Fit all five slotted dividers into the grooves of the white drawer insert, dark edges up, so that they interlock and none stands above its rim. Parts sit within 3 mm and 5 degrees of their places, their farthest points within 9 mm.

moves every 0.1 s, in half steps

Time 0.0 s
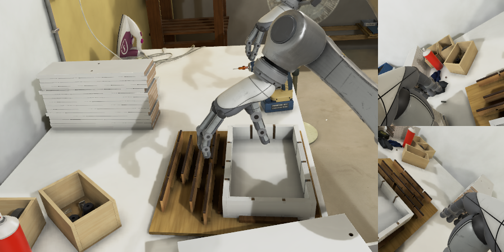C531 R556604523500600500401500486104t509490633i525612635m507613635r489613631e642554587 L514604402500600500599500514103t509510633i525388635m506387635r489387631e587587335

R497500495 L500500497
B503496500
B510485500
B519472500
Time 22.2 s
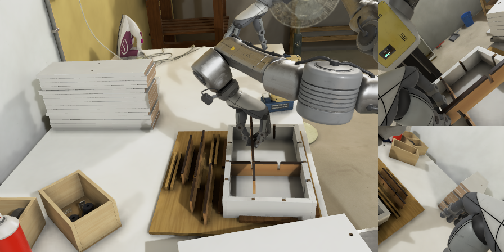C531 R540604539500600500401500486104t509490633i525612635m507613635r489613631e627555604 L532641456500600499403500522001t517458634i525440635m507441635r489443631e559579398

L501512498500502500500t501483494e500498513
L501516498t501483494
L503516497t501483494
L503512497t500483494
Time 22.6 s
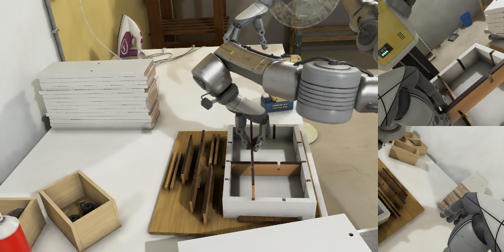C531 R540604539500600500401500486104t509490633i525612635m507613635r489613631e627555604 L531645456500600500403501523001t517458634i525440635m507441635r489443631e559579399

L503508500t500483494
L502504504t500483494
L503508505t500483494
L503510503t500483494
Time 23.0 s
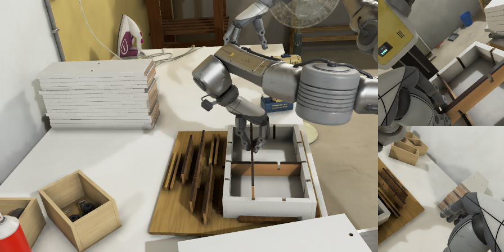C531 R540604538500600500401500486104t509490633i525612635m507613635r489613631e627555604 L532646457500600499403501523001t517458634i525440635m507441635r489443631e558580400

L503510503t500483494
Lt500484494
Lt500484494
Lt500484494
Lt500484494
L503502500t502474489i497516494m499507497r500504498
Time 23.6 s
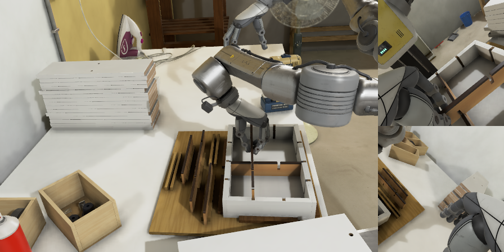C531 R540604538500600500401500486104t509490633i525612635m507613635r489613631e627555604 L531647457500600500403500523001t517458634i525440635m507441635r489443631e558581400

L503506497t503465482i496521490m499510495r500505498
L503512497t503465482
L504518498t503464482i495521490
L503524500t504464482
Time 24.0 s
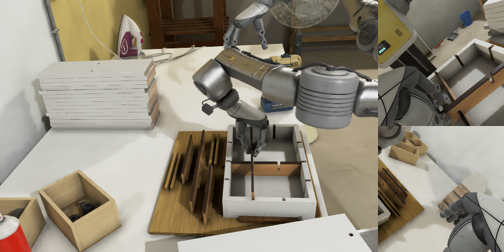C531 R540604539500600500401500486104t509490633i525612635m507613635r489613631e627555604 L532649457500600500403500523000t517457634i528441635m506442635r489443631e558582400

L501526498t504464481i493520490
L503526500t504464481
L503526500t504464482i495521490r500505498e497516510
L503524500t503465482i498522489e497510513
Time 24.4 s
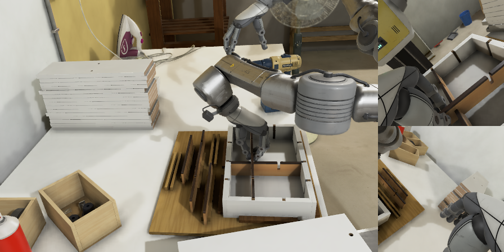C531 R540604538500600500401500486104t509490633i525612635m507613635r489613631e627554604 L531654457500600500403500523000t517457634i523440635m506442635r489443631e558585400

L503522500t503465482e498514509
L503516500t503465482i496521490e498512509
Lt503465482e498506509
Lt503465482
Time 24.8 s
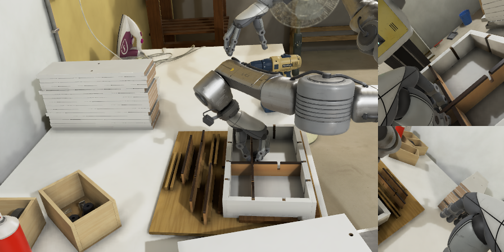C531 R540604539500600500401500486104t509490633i525612635m507613635r489613631e627555604 L532656457500600500403500523000t517457634i526441635m506442635r489443631e558586401

Lt503464482
Lt503465482
Lt503465482e497524500
Lt503465482e499542492
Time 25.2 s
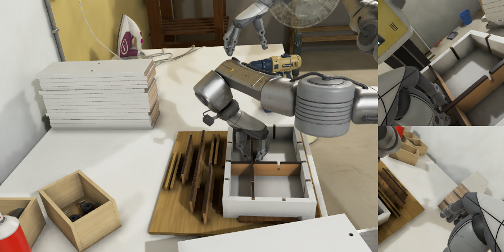C531 R540604539500600500401500486104t509490633i525612635m507613635r489613631e627555604 L532656457500600499403500523000t517457634i526441635m506442635r489443631e558587400

Lt503465482e498558490
Lt503465482e501566493
Lt501479492i497512495m500505498r500503499e501556498
L503500497t500498500i500501500m500501500r500501500
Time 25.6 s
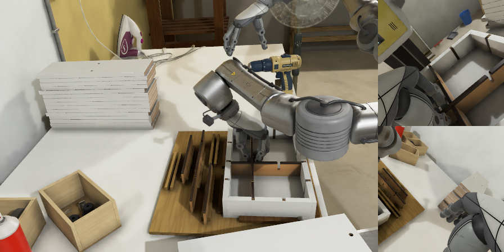C531 R540604538500600500401500486104t509490633i525612635m507613635r489613631e627554604 L532656457500600500403500523001t517458634i526440635m507441635r489443631e558598398

L503498497t500501500i500499500m500499500r500499500e499498504
Re498504499 L501498498
L501496498t500500499i500499499m500499499r500499500
L501488498i500499500m500499500r500499500
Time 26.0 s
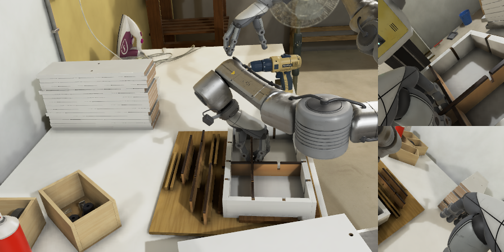C531 R540604539500600500401500486104t509490633i525612635m507613635r489613631e627554604 L531656457500600500403500523005t517460634i526438635m506439635r489441631e558597398

L504476498t500502500i500498500m500497500r500497500
L504456498t500502500i500497500
L501448498500498500500i500499500m500499500
L498450499500492500500t500501500i500501500r500498500
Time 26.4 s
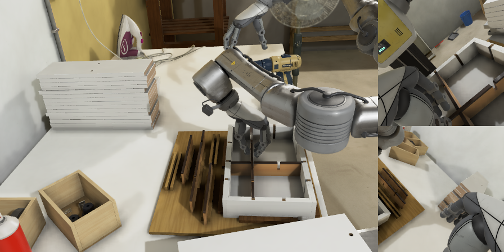C531 R540604539500600500401500486104t509490633i525612635m507613635r489613631e627554604 L531648457500600500402500522009t517462634i526436635m506437635r489438631e558593398

L496460499500482500500i499501500r500498500
L490474500502468501500
L483488499500452500500m500499500r500499500e502490488
L476496498500438500500
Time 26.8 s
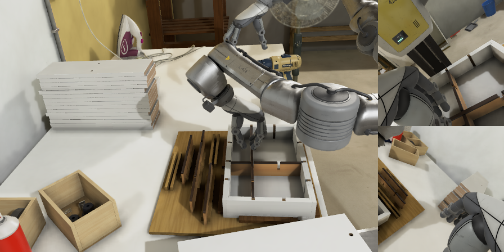C531 R540604538500600500401500486104t509490633i525612635m507613635r489613631e627555604 L528644457500600499400500496008t516462634i525437635m506437635r489437631e558590395

L472498500500426500500
L469498501502420501500
L469500501502416501500e509498448
L469498501502414501500e511492442
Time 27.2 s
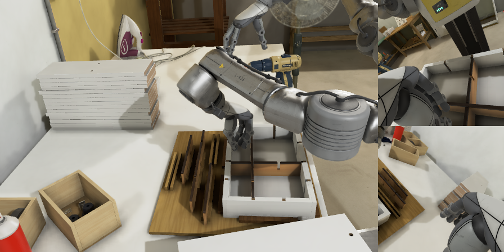C531 R540604538500600500401500486104t509490633i525612635m507613635r489613631e627555603 L522644458500600499418500443009t516462634i525437635m506436635r489436631e559590387

L469498501502414501500e512490440
L468498502502416501500
L468498502502416501500
L469498501502414501500
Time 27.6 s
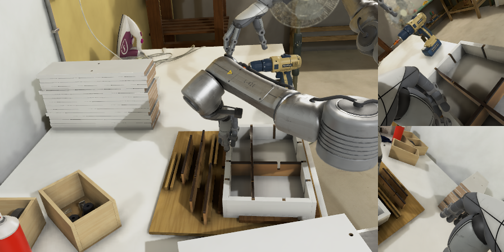C531 R540604538500600500401500486104t509490633i525612635m507613635r489613631e628555604 L514643459501600499464499407009t516462634i525437635m506436635r489436631e562587376

L469498501503414503500e519466451
L469500501503416503500
L469498501502416504500
L470500502500416503500
